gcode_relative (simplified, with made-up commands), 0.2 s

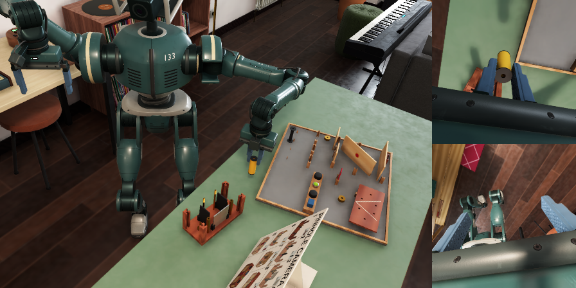R 393 -276 395, 0 0 -100, 0 -100 0, 110. L 421 340 139, -1 0 -100, 49 87 -1, 23. Base. Camera 1298 68 976, -75 12 -65, 10 99 7

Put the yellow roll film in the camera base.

T2 G91 G1 X34.1 Y-32.6 Z-7.8 A0.0 B0.2 C-0.2 S20.1
